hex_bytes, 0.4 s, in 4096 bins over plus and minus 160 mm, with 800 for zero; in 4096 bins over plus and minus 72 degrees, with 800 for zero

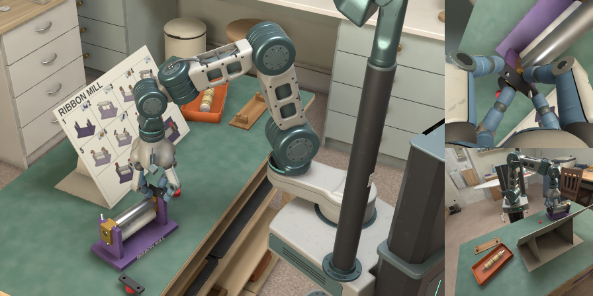R -146 969 1157, 0 100 0, -78 0 63, 64, tips 0 -41 157, 21 0 152, 0 42 158, -21 0 152. Base. Camera 1090, 1 59 81, 100 -2 0

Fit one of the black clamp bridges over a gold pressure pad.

82C7E56F18008008005C18006C78189CB80084080094D80463C800844800800800
